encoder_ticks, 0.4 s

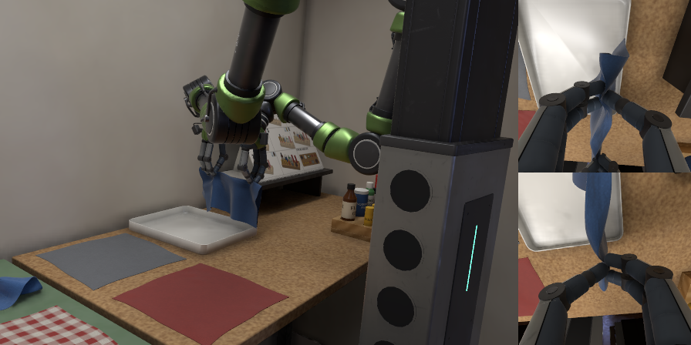R joints -6 3 112 43 -110 106, 455 -113 970, -1 -1 -100, 13 -99 1, 0, tips 0 -4 141, 12 8 144, -12 8 144. L joints -26 31 73 32 -81 125, 597 -95 971, -1 2 -100, 12 -99 -2, 0, tips 0 6 143, 12 -7 145, -12 -9 145. Torso joints 715. Base. Camera -419 752 1226, 69 -70 -19, -71 -71 6
1978,2086,3319,2532,795,3253,0,0,-4,141,12,8,144,-12,8,144,1749,2396,2879,2411,1121,3470,0,0,6,143,12,-7,145,-12,-9,145,715,0,0,2048

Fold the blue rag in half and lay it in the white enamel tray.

1993,2166,3193,2523,820,3202,0,0,8,136,12,-3,139,-12,-2,140,1771,2503,2670,2428,1203,3400,0,0,-9,135,12,6,139,-12,4,140,715,0,0,2048
